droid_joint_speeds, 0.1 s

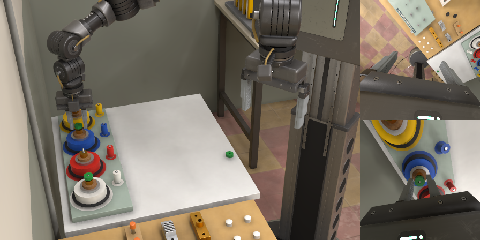R joints 65 58 -83 56 -71 -3 45, 496 -598 102, -1 0 -100, -67 74 1, 33. L joints 126 6 -126 73 -71 43 152, 603 142 468, 0 0 -100, 0 -100 0, 110. Torso joints 933. Base. Camera 1431 542 1041, -66 -51 -54, -60 80 -3

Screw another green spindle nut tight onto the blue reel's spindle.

[0.26, -0.01, -0.61, 0.08, 0.25, 0.27, -1.81, 0.70, -0.02, 0.01, 0.00, 0.01, 0.01, -0.02, 0.01, 0.00, 0.008, 0.000, 0.000, 0.00]
